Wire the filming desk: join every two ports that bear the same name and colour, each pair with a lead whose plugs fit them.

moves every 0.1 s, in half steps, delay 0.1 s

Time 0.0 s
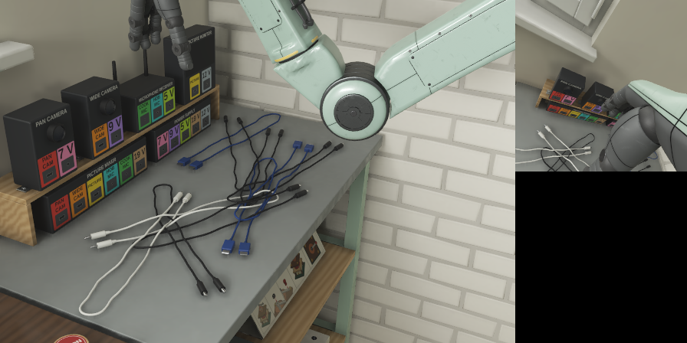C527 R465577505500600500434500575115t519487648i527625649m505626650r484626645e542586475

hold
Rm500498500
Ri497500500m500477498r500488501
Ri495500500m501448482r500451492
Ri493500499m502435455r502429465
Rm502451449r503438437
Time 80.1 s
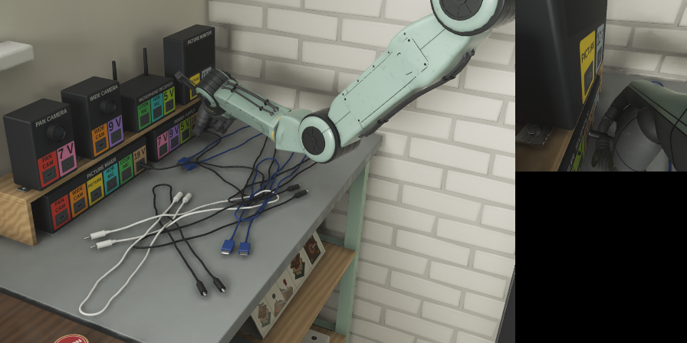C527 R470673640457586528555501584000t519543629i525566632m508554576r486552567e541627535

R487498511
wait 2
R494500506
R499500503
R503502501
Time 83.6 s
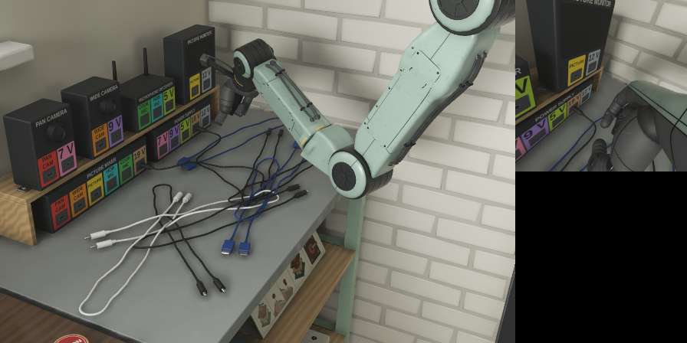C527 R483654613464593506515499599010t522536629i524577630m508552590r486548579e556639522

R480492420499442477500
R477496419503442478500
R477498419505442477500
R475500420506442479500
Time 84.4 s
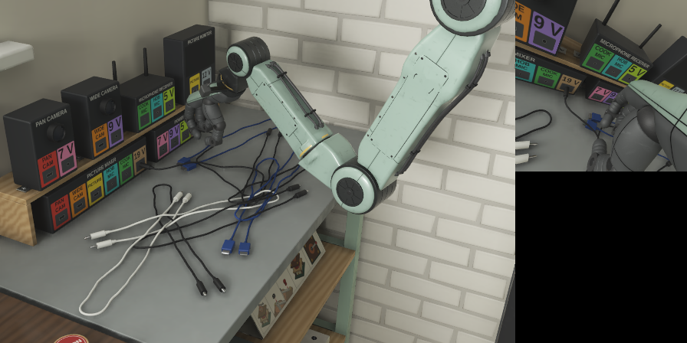C527 R475653578499600500433499575010t522536629i524577630m508552590r486548579e556642514

R474518422516442486500
R477522423517446488500
R480528433516454492500
R482534447513462496500
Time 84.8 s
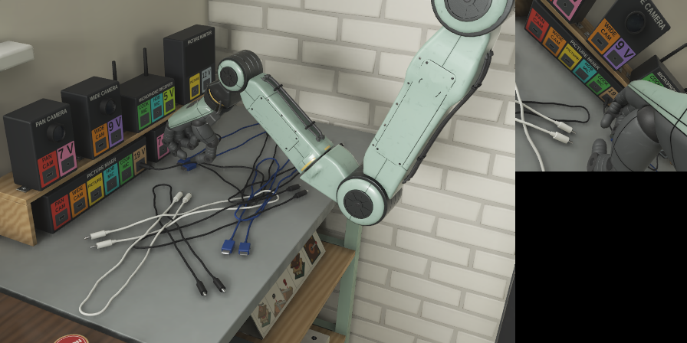C527 R470658561507599515409500541010t522536629i524577630m508552590r486548579e558644507

R489536466506478498500
R494532483
R500518494
hold
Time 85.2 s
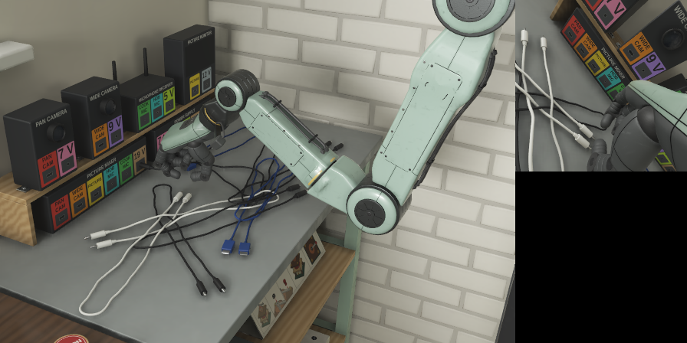C527 R468665555506598520404500528010t522536629i524577630m508552590r486548579e562646502

R500500500
hold
R501502502
R501508504502500506500
R504516505504500513500
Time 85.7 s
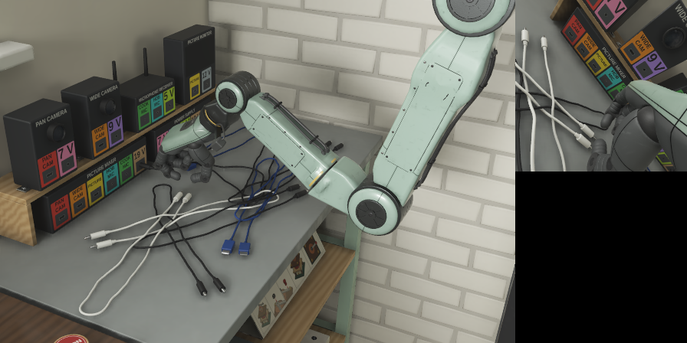C527 R468665555506598520404500528010t522536629i524577630m508552590r486548579e563646502

R508528506506500517500
R509538508506502517500
R506540506504502511500
R504538505
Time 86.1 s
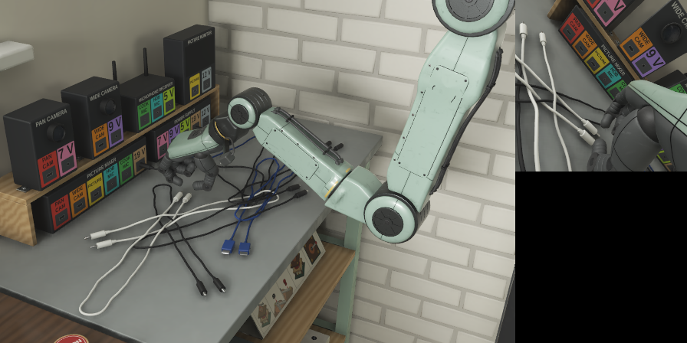C527 R469671557495597523405488528010t522536629i524578630m508552590r486548579e571648498

R503528501
R502516499
R508512497499504498500
R513510496499510496500
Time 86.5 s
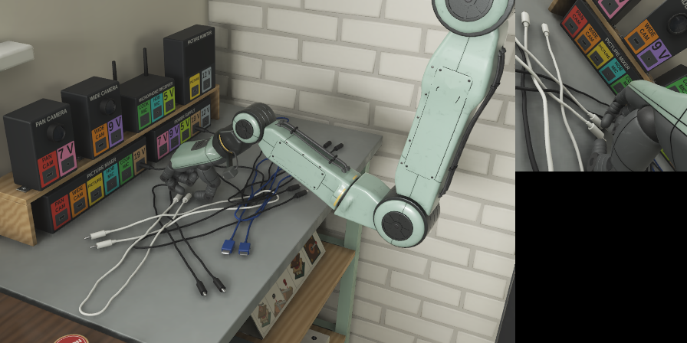C527 R469676557493597524405486529009t522536629i524577629m508552590r486548579e574649496

R516510492497514492500i499501502
R516510492497514491500
R515506493497514491500
R513506494494512489500
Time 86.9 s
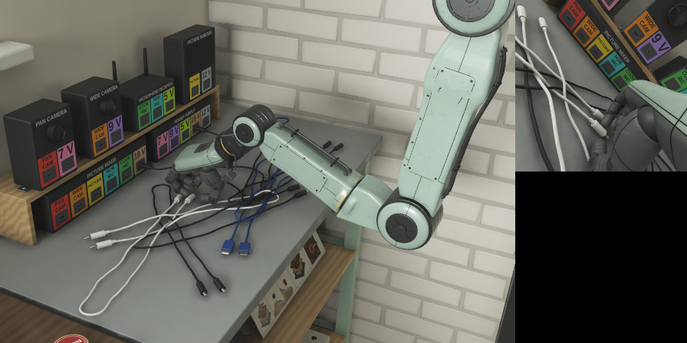C527 R473677556498597523408489537010t522536629i523577630m508552590r486548579e575649495

R506508498
R498512501
R496512501
hold
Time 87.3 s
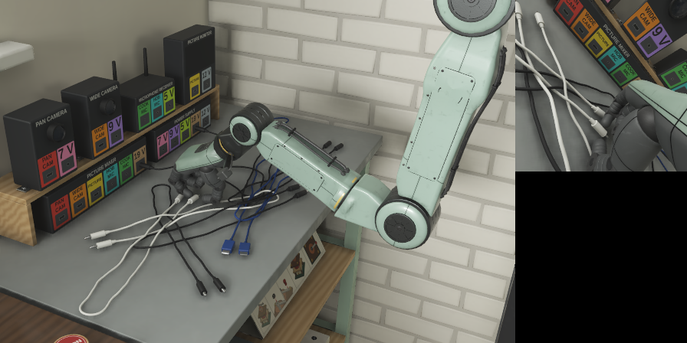C527 R474677555502598522409493542010t522536629i523577630m508552590r486548579e574649496

Ri500500501
hold
Rt500502500i500499501
R503514501t500505500i500495501
R503516501i500495500
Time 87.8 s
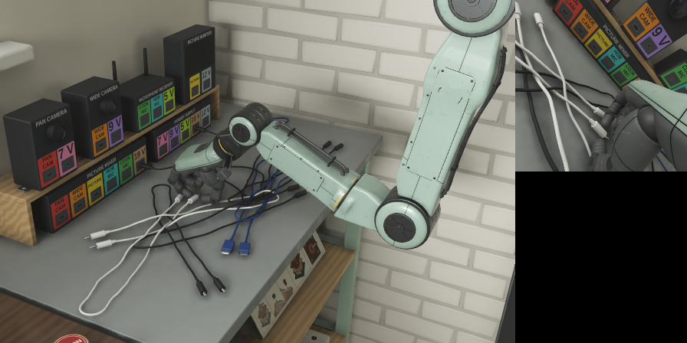C527 R474677555502598522409492542009t522537629i523577631m508552590r486548579e574649496

R502518499
Ri500495500
Ri500496501
R502518499497500492500t500502500
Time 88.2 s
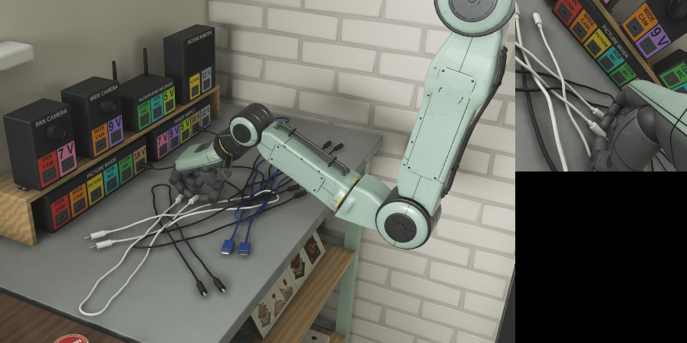C527 R474677556501598522410491542002t522541629i524572630m508552590r486548579e574649496

Rt500504500i500496501
Ri500496501
Rt500501499
Ri500499499m500500499
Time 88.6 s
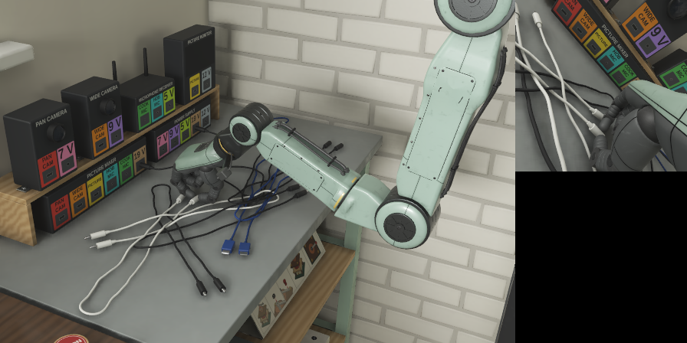C527 R474677556501598522410492542000t522543630i524568631m508552590r486548579e574649496

Rt501504497i501497497m500500497r500501497
R501518497m500500496r500500496
R501512497t501505498m500500496
R501504497i500497500m500500496r500500497
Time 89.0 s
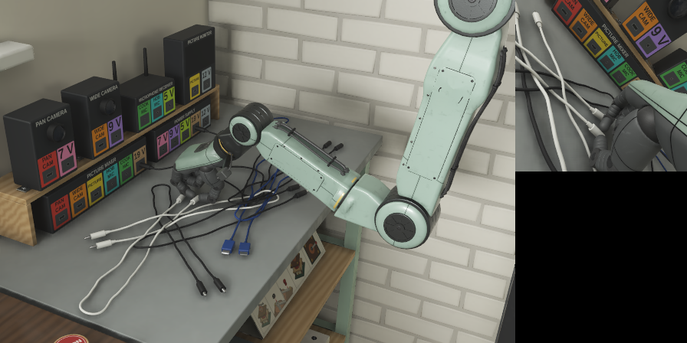C527 R474677556502598522410492542000t522542629i525568629m508552586r486549576e574649496

R499494498m500500496r500500497
R497486499499498496500m500500496r500500497
R496482501499488498500i501496498m500500496r500501497
R499486504499474498500t500503499m500500496r500501497
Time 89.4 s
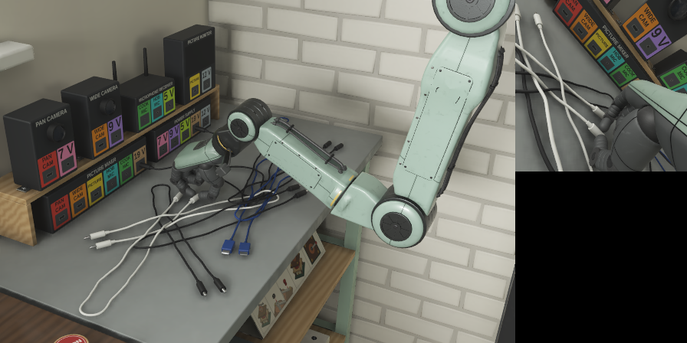C527 R474675555503598521409494540000t522543629i524568631m508553581r486548573e573649496

R499492509499462498500i500497499m500501498
R496494512497454499500i500497499r500501499
R495494516497450499500t500504498
R496496518499450498500t501504499i501497499r500501499
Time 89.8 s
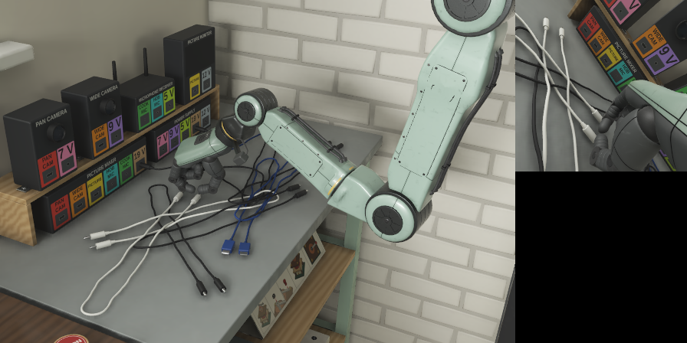C527 R473673557498598521401496511000t522545628i525566630m508553579r486550570e571648500

R496498518499450498500t500503499i500497499m500500499r500501498
R496498518499450498500t500501501i500499501m500499511r500498509
R496498518499452498500t500503501i500498501r500498510
R496500518499452496500t500503501i500498501
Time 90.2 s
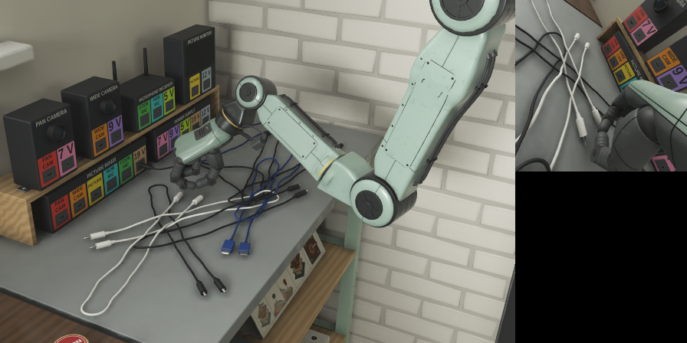C527 R472673561492598519404497473000t522547628i525564630m508552584r486549574e565646508

R495500516497460499500t500501500i500499500
R497500509498480501500t500502499i500497499m500500498r500500498
Rm500500496r500500496
hold
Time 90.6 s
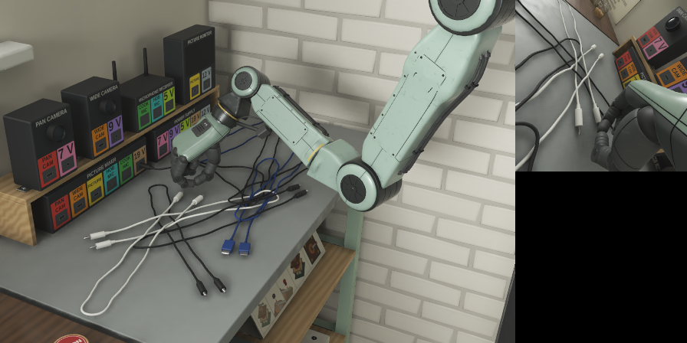C527 R471673564489598516413497452000t522548629i525564631m508552588r486549578e559642516

R500500500500500500500m500500497r500500497
R500500500t500500499i500500499r500500499
Rt500494500i499507500m500500502r500500502
Rt500489500i499512499r500500504
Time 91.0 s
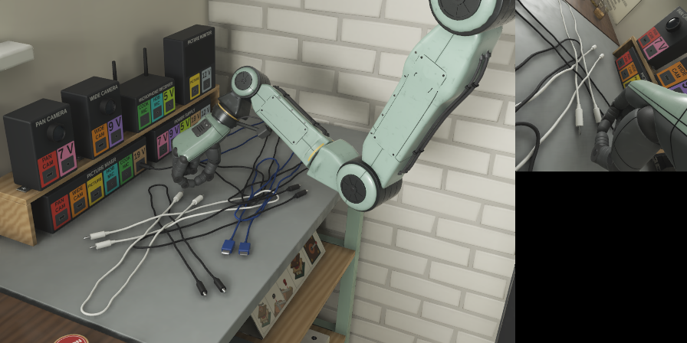C527 R471673564488598515413497451000t522547629i525564631m508552585r486549575e559642516

Rt500489501i498513500m500499504r500500505
Rt500492500i499508500m499500503r500500503
hold
hold
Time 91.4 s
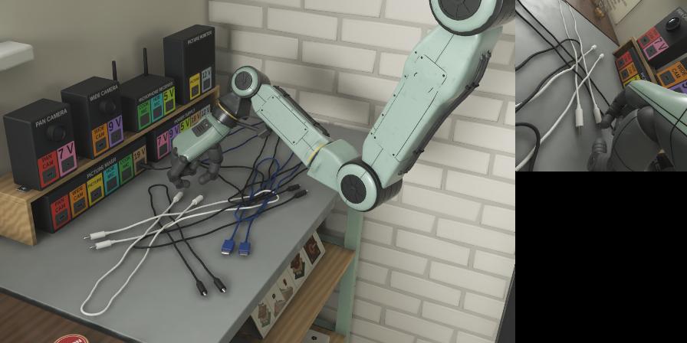C527 R471673564489598516413497452009t522536629i523577631m508552589r486548580e559642516

hold
R501490497500506500500
R500478494500516500500
R502472487502530499500
R503470482502542499500
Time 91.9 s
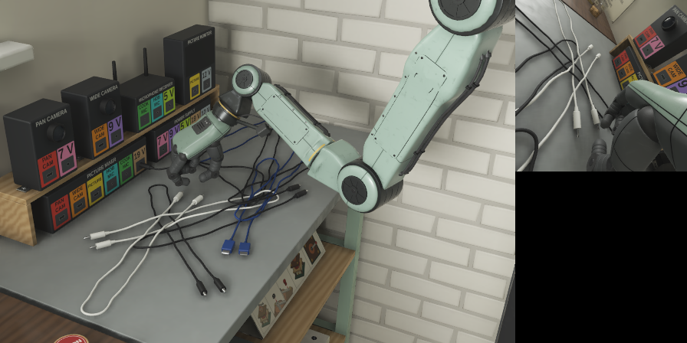C527 R471670563489598516410497457010t522535629i523577631m507552589r486548580e560643515

R503470478502552499500
R503474476501560497500
R504478475501562497500
R504480475502560499500
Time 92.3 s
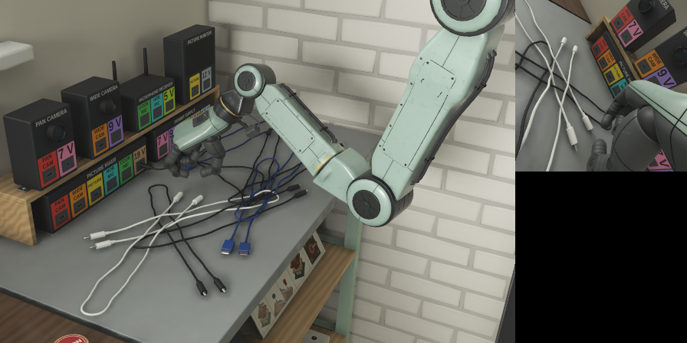C527 R472664559498598520400499494010t522535629i523577631m507552589r486548580e564645507

R503486476502556499500
R502492480501548497500
R502502487499534498500
R501508491500520500500
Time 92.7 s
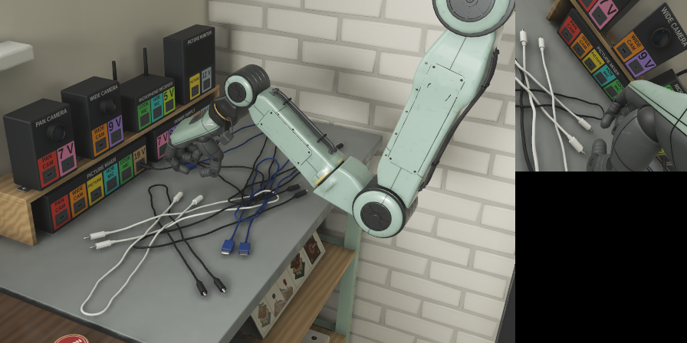C527 R473661554507598520407500536010t522535629i523577631m507552589r486548580e564647501

R503508495500510500500
R501504497
hold
hold
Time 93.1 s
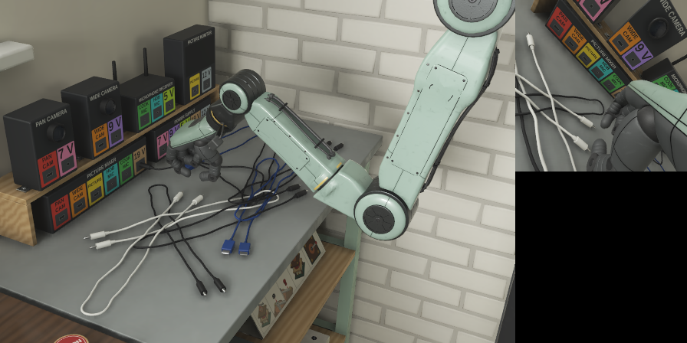C527 R474662553509598518411500545010t522535629i523577631m507552589r486548580e565647499

R503512503
R506528504
R508542506
R509550508
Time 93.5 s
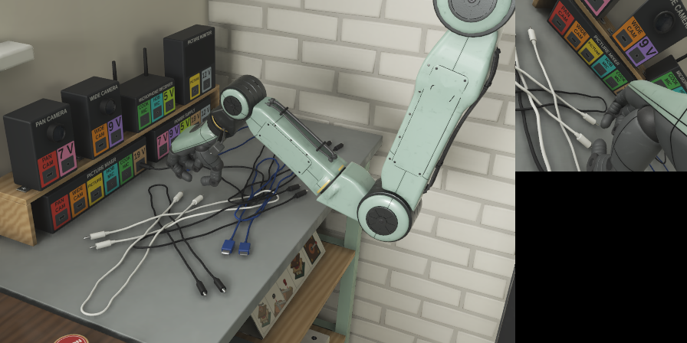C527 R474666553509598518411500545010t522535629i523577631m507552589r486548580e566647499

R506552506
R504546505
R501534502
R500520500
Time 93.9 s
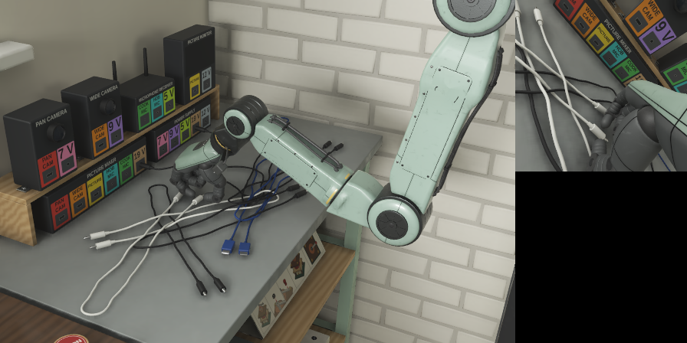C527 R476677555509598518410500545010t522535629i523577631m507552589r486548580e571648497

R500508500
hold
hold
Rt500503500i500497501
R502506499t500505500i500496501
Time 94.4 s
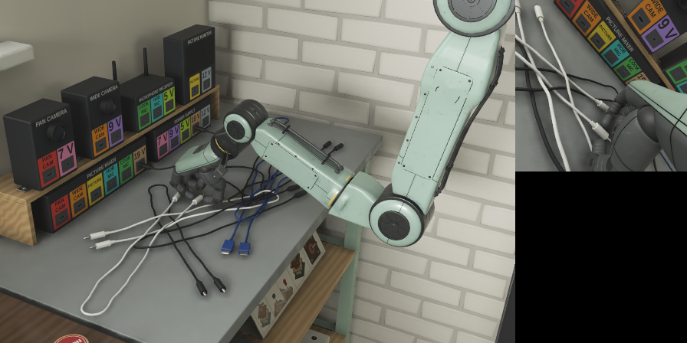C527 R476678555509598519410499545010t522535628i524577630m507552589r486548580e572648497

hold
Ri500496500
Ri500496500
Rt500501500i500496501
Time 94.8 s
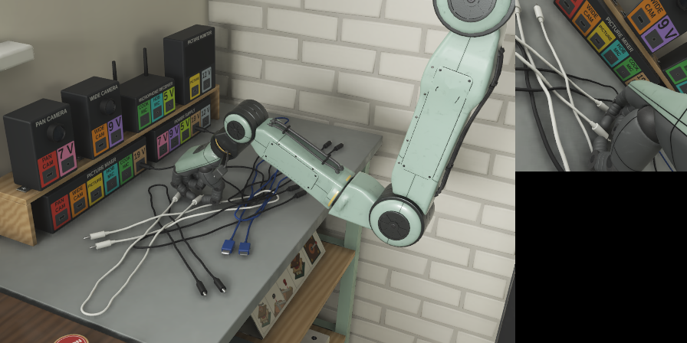C527 R475678555508598519410499545003t522540629i524572630m507552589r486548580e572648497

Rt500502500i500496501
Rt500503500i500496501
Rt500504500i500501501
Rt500501499i500499500r500500499
